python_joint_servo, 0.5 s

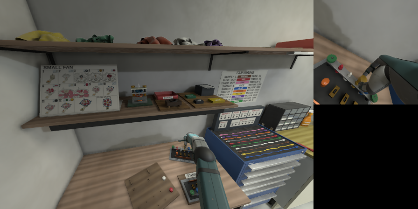R joints 12 70 50 23 0, 818 -145 94, 0 0 -100, 98 -21 0, 9, tips 15 30 123, 16 65 125, 7 45 62. Torso joints 704. Base. Camera 33 169 872, 92 -4 -39, -4 -100 0
arm.servo_j([0.208, 1.225, 0.871, 0.398, 0.002])
arm.gripper.move(0.009)
arm.move_thumb(0.015, 0.030, 0.123)
arm.move_index(0.016, 0.065, 0.125)
arm.move_middle(0.007, 0.045, 0.062)
torso.move(0.704)
base.move(0.000, 0.000, 0.000)

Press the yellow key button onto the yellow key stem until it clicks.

arm.servo_j([0.208, 1.245, 0.866, 0.383, 0.001])
arm.gripper.move(0.000)
arm.move_thumb(0.016, 0.043, 0.120)
arm.move_index(0.017, 0.052, 0.121)
